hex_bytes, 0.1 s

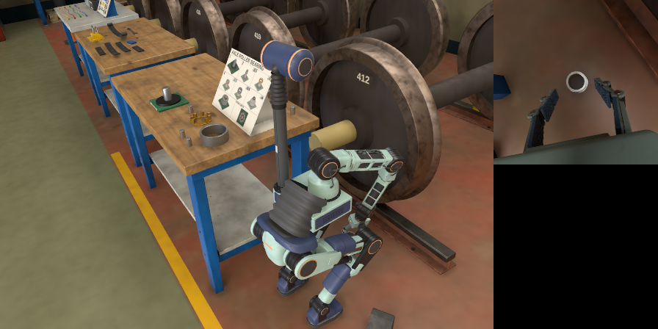R 447 1627 1715, -10 91 41, 97 0 24, 86. Base. Camera 1730, -5 55 84, 100 9 0

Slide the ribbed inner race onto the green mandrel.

7FC80283D80080080060B800800800
